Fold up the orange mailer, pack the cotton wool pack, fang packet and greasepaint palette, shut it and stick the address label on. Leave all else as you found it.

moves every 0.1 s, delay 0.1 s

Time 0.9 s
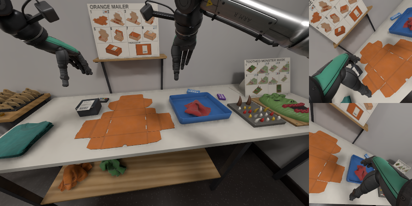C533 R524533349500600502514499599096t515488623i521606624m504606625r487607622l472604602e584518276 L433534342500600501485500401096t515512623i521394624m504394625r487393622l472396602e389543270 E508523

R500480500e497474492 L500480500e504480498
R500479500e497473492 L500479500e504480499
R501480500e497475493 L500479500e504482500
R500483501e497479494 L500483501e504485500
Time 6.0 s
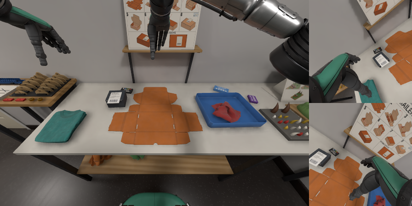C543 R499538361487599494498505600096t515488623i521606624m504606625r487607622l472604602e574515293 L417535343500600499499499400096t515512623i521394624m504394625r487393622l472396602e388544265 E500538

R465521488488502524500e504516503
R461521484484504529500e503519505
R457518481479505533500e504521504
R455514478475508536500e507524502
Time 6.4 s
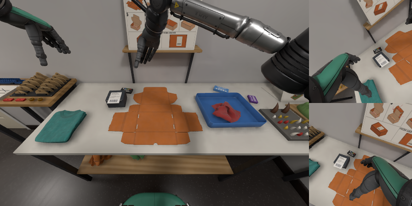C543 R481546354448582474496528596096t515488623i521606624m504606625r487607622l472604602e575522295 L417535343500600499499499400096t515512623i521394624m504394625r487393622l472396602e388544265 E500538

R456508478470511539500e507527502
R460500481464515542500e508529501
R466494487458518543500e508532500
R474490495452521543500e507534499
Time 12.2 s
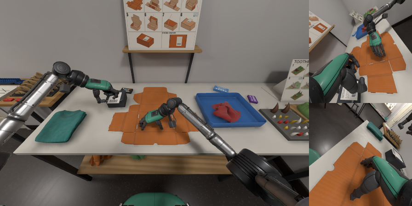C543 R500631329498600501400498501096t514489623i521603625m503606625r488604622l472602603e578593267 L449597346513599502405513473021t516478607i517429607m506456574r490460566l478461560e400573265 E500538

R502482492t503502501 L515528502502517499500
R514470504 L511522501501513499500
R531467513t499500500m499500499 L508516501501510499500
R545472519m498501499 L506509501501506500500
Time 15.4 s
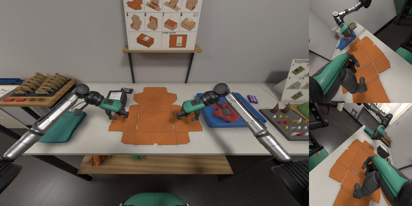C543 R548615330491600501400491500030t517515609i516576608m506544574r490540566l478539560e604585257 L458616331516599500401516500021t516479607i517428608m506456574r490460566l478461560e399579257 E500538

R509515481499500505500i500496500 L504513477
R508516483500500504500t500502500i500499500 L504514480
R505518486t500505500i501496499m500500499r500500499l500500499 L503517483
R502518490500500501500t500501500i500499500m500499500 L503518487
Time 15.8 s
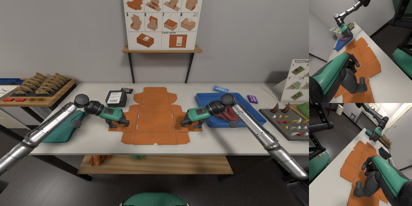C543 R551622323486599500401486500024t517519607i517573607m506544574r490540566l478539560e607587248 L460623322516599500401516500021t516479607i517428608m506456574r490460566l478461560e396581250 E500538

R500517493t500502500i500497500 L503518491
R499516495t500506498i501493498m500500498r500500498l501500498 L503516495
R499514497t500499500i500501500m500501500r500500501l501500500 L502515496
R499512498t500499500m500500501 L502513498
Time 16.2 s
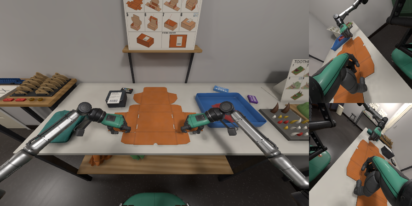C543 R551629321485599500401485500017t516524605i517568606m506544573r490540565l479539558e606588245 L461630319516599500401516500021t516479607i517428608m506456574r490460566l478461560e396582247 E500538

R499510498 L502510498
R499507498 L501507499
R499503499
hold
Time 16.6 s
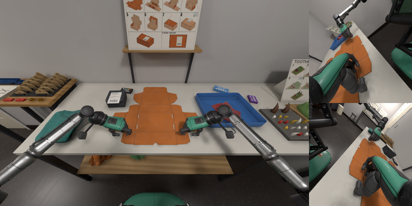C543 R550632320485599500401485500022t516521606i517572607m506543575r490540566l479539559e606589244 L462633319516599500401516500021t516479607i517428608m506456574r490460566l478461560e397584247 E500538

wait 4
R500499500
hold
hold
hold
R497505500 L501505500
R494511500499499501500 L504509499500500501500
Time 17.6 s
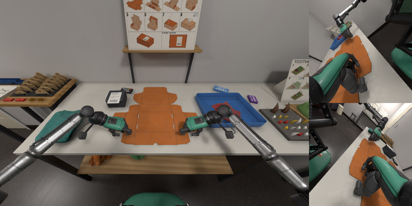C543 R550632320485599500401485500022t516521606i517572607m506543575r490540566l479539559e606589244 L462633319516599500401516500021t516479607i517428608m506456574r490460566l478461560e397584247 E500538

R493511500 L505510499
R495507500 L505507500
hold
Rt500500501 Lt500501500
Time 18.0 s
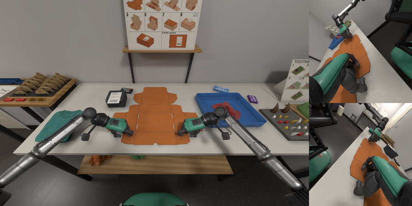C543 R548635321484599499401484500022t516521606i517572607m506543575r490540566l479539559e604591245 L463636319515599500401515500021t516478606i517428608m506456574r490460566l478461560e399585247 E500538

R499503500500500500500
hold
L501503500
R496503499 L504503500t501501502
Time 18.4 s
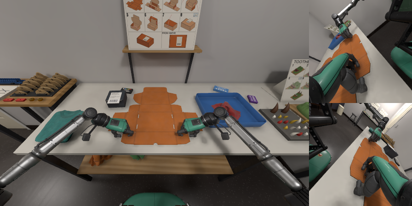C543 R548635321485599500401485500021t516521606i517572607m506543575r490540566l479539559e604591245 L463636319515599500401515500022t516479605i517428608m506456574r490460566l478461560e399585248 E500538

R493501500 L507502500
R493496500 L506496500
R495489499t500500501 L505490500t500500501
R494481499500500502500 L506482500500500498500
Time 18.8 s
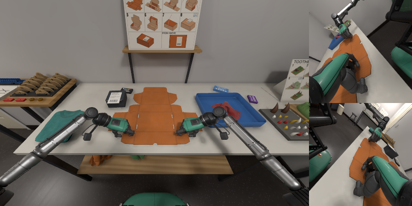C543 R546634320485599500401485500024t517519608i517572607m506543575r490540566l479539559e604590245 L465635319514599500401514500024t517481608i517428608m506456574r490460566l478461560e399585248 E500538

R492477499500500503500t500502499 L509476499500500497500t499497499
R487475499500500505500t500504498 L514474499500500495500t499496498
R482476499500500507500 L519475499500501492500t499495497
R476479499499500510500t500505498 L524479499499501489500t499494497
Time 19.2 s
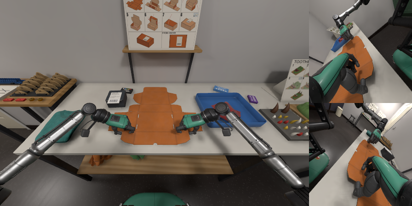C543 R543624321480598500402480500025t517518607i517572607m506543575r490540566l479539559e604590247 L468625319519598501402519500026t517483608i517428608m506456574r490460566l478461560e398584249 E500538

R472485499499499513500t500505498 L528484499499500487500t499494498
R469492500500499514500 L532492500499500486500t500495499
R467499500500500513500t501503500 L534499500500500487500
R467506500499500512500t501500501 L533507501500500488500t501500501
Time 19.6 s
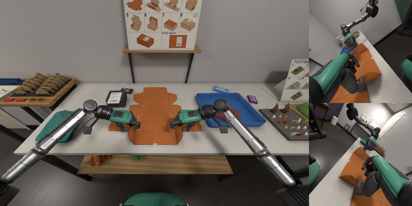C543 R531617321464593501407464499018t516525604i517572607m506543575r490540566l479539559e599594248 L480618319536593500407536500017t516474604i517428608m506456574r490460566l478461560e403588250 E500538

R470512500499500511500t501497502 L530513500499500489500t501503502
R475517500500500509500t500498502 L525517500500500490500t500503502
R482521499500500508500t500498502 L519521499500500492500e515511498
R489522499500500506500t500498501 L512522499500500495500t500503501
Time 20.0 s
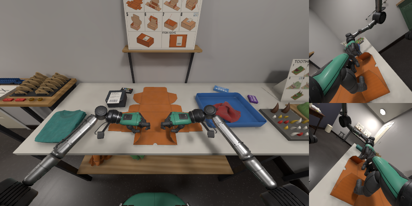C543 R519622320451587499413451499020t517523606i517572607m506543575r490540566l479539559e591599246 L493623319549587500413549500020t517477606i517428608m506456574r490460566l478461560e411594249 E500538

R495517500500501502500t500498501 L505517500
R504495500500501493500t500498501 L496495500501500506500t500502501
R514471499500500484500t499498501 L486471500500500516500t500502501
R524461498501499476500 L475461499500500524500
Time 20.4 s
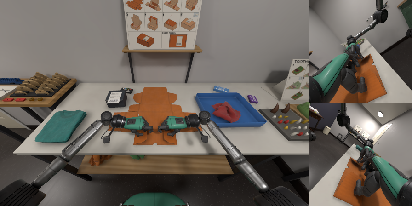C543 R518624320454589500411454500022t517521607i517572607m506543575r490540566l479539559e593597247 L493625319546589500411546500022t517479607i517428608m506456574r490460566l478461560e409592250 E500538

R531466498500500472500t500501499 L468465498500500528500t500499500i500501500
R533480499500500474500i500499500 L467479499500500526500t500496499i500503499m500500499r500500499l501500499
R529493500500500479500 L471492500500500521500t500493498i500505498m500500497r500500497l501500497
R517499500499500488500 L483499500499500512500t500499499i499500500m500500501r499500500l501500500
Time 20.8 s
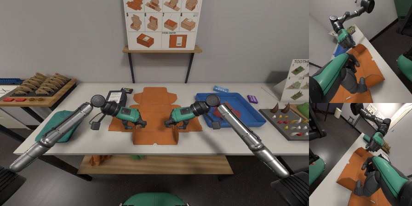C543 R533613320490599500401490500021t517521607i517572607m506543575r490540566l479539559e603588254 L479614318510599500401510500019t517477607i517430607m506456574r490460566l479461559e400581257 E500538

R506499500t500501500 Li500498501m500500501r500500501l500500501
L499500500
L500499500
R500500500
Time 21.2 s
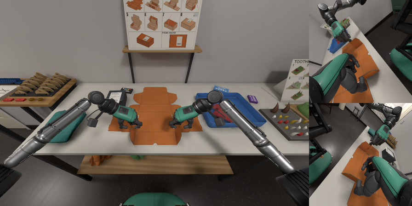C543 R536613320497600499400497500020t517522606i517571607m506543575r490540566l479539559e603587254 L475614318503600500400503500020t517477606i517429608m506456574r490460566l479461560e400580257 E500538

R500505500 L499505500i500501500
R500514499501500500500t500503499i500497499m500500498r500500499 L497515500501500500500t500497500i500503499m500500499r500500499l500500499
R500520499t500502500i500498500m500500499r499500500 L497521500t500498500i500502500m500500501r499500500l501500500
R501520499t501504500i501496501 L498520499t501496500i501504500r500500501l501500500
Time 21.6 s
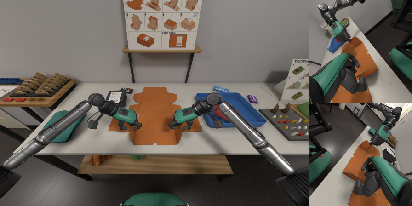C543 R536618319497600500400497500017t517524606i517569607m506543574r490540566l479539559e603588253 L475620318503600500400503500017t517476606i517431607m506456574r490460566l479461559e400581255 E500538

R500516500i501496501m500500501 L499516500i501504501m500500501r500500501
R500511500t501503500 L500512500t500497500i500504500
R500506500t500502500i500495500 L501507500t500498500i500505500
Rt500502500i500495500 Lt500497500i500505500
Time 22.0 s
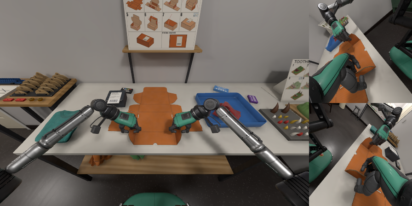C543 R536624320497600500400497500012t518528606i518565608m506543574r490540566l479539559e602589252 L475625318503600500400503500011t517472606i518435608m506456575r490460566l479461559e400583254 E500538

Rt500503500i500495500 Li500505500
R500500500t500503500i500495500 Lt500497500i500505500
Rt500503500i501495500 Lt500497500i500505500
Rt500503500i501495500 Lt500497500i500505500
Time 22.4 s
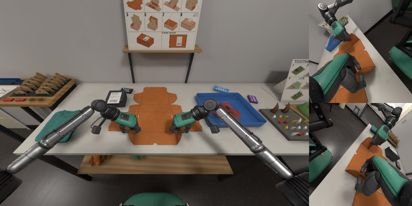C543 R536624320497600500400497500005t517531606i518559608m506543574r490540566l479539559e602589252 L475625318503600500400503500005t517469606i518441608m506457575r490460566l479461559e401583254 E500538

Rt500503500i501495500 Lt501497500i501505500
Rt500504500i500495500 Lt501497500i501505499
Ri500495500 Lt500497500i501505499
Rt500504500 Lt499496500
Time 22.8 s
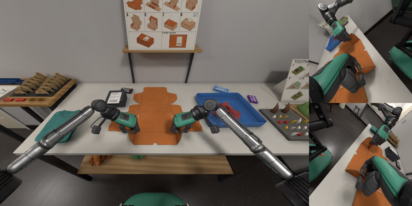C543 R536624320497600500400497500000t517535607i519553608m506543574r490540566l479539559e602589252 L475625318503600500400503500000t518465606i519447608m506457575r490460566l479461559e400583254 E500538

Rt500500499i500499499 Lt500496500i500502500
Rt501502498i501497497m500500498r500500498l500500499 Lt500499499i500502499m500500499r500500499
Rt501506496i501493495m500500497r501500497l500500497 Lt501496497i501505497m500500497r500500497l500500498
Rt501508495i502492495m500500497 Lt501492494i502509494l500500497
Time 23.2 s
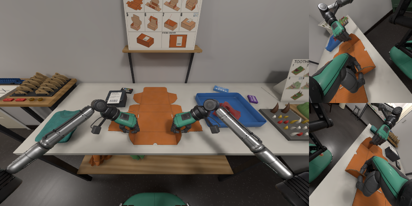C543 R536624320497600500400497500000t518536606i519552607m506543573r490540565l479539558e602589252 L475625318503600500400503500000t517464606i519448608m506456573r490460565l479461559e400583254 E500538

R499499496m500500497r500500497l501500497 L499500496t501492495m500500497r500500497
R498499490t501509496i502492496m500500497r500500497l501501498 L498500490t501491496i502509495m500500497r500500497l501500497
R498500484m500500497r500500497l501501498 L497500484t501491496m500500497r500500497
R497500479m500500497r500500497l500500498 L497500479m500500497r500500497l501499498
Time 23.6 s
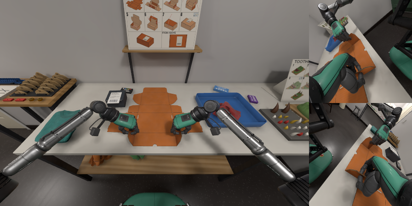C543 R535624316497600500400497500000t518536606i519551608m506544570r490540561l479540555e604589249 L474625315503600500400503500000t518464606i519448608m506456570r490460561l479461555e398582251 E500538

R497499477 L496500477m500500497r500500497l500500498
R497499477500500501500i502492495m500500497r500501497l500500498 L496500477
R496500477 L496500477m500500497r500499497l500500498
R496500478m500500497l500501498 L496501478
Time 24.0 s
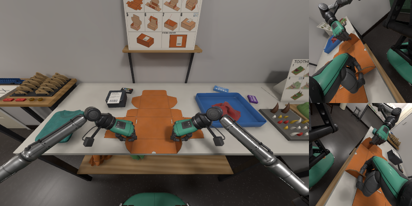C543 R533624306496600501400496500000t518536606i519551608m507544566r490541558l479540553e607589242 L473625305503600501400503500000t518464606i519449608m506456567r490460559l479461553e393579245 E500538

R497500481m500500497r499501499 L497501481m500500497
R498500484 L497500484m500500497r499499499l500499499
R499499489t500505498i501496498m500500499 L498500489t501495498i501505498m500500499r500499500
Rt500499500i500499500m500500502r501499500l500500501 Lt500501500i500501500m500500502r500500501l500500501
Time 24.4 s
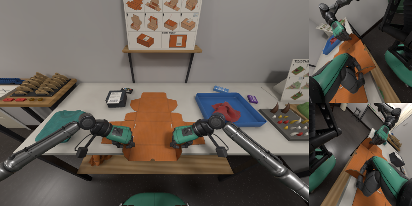C543 R532624299496600501400496500000t518536606i519551608m507544564r490542557l478541551e610588238 L471625298504600501400504500000t518464606i519448608m506456564r490459557l479459552e389576240 E500538

R500500499i500501500 Li500499500m500500502r500501501l500501501
Rt500498500i499502500 Lt500502500i500498500r500501500
Rt500498500i500503500 Lt500502500i500497500
Rt500497500i500503500 L500500500t500503500i499497500
